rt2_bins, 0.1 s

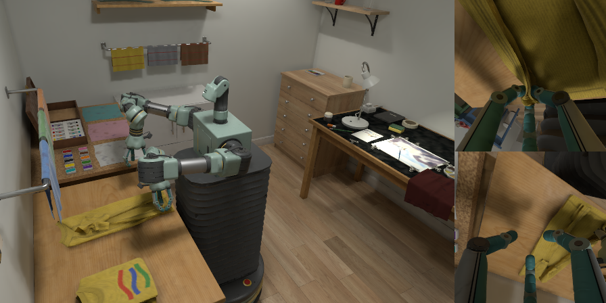R 395 -163 960, 14 -1 -99, 2 100 -1, 50, tips 0 -33 147, 29 17 147, -28 16 147. L 332 73 836, 0 42 -91, -1 -91 -42, 3, tips 0 7 147, 8 -7 147, -9 -7 147. Base. Camera 642 1219 1822, -41 -76 -50, -89 45 4

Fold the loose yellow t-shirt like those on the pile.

0 128 128 128 128 128 128 165 128 128 128 128 128 128 128 128 128 128 125 128 125 128 127 216 128 140 130 142 120 132 115 121 132 128 128 128
